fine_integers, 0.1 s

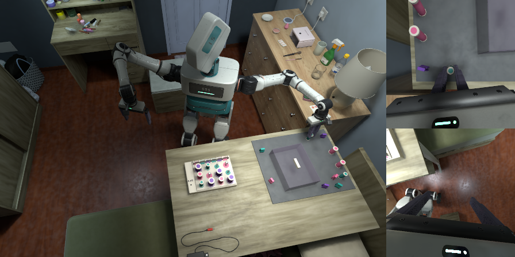R 381 -356 252, 0 0 -100, 0 -100 0, 128. L 147 710 66, 21 12 -97, 50 -87 0, 23. Base. Camera 1007 124 1375, -49 -12 -86, -22 98 -1
38095,-35554,25151,31414,-16,10,12800,14681,71004,6588,-29553,-7922,-3615,2272,0,0,0

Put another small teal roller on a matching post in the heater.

38100,-35542,25160,31413,-16,8,12800,14811,70917,8188,-29560,-7917,-3644,1272,-11,-3,0
